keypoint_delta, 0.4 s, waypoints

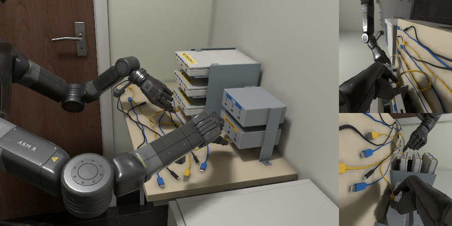R 184 501 808, 70 63 35, -39 -8 92, 4, tips 14 33 125, 16 58 126, 7 45 62, -10 43 56, -22 42 51. L 29 493 993, 76 63 14, -24 7 97, 3, tips 15 -34 125, 16 -59 127, 7 -45 62, -10 -43 56, -22 -42 50. Base. Camera 576, 2 46 89, 100 -4 0

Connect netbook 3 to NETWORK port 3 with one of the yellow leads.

R500499501497501505501501496t502512496i501489497m500500500r500500500l500500500 L500501502502500495500501503t501486496i502513496m500501501r500501501l500500500 B500500500
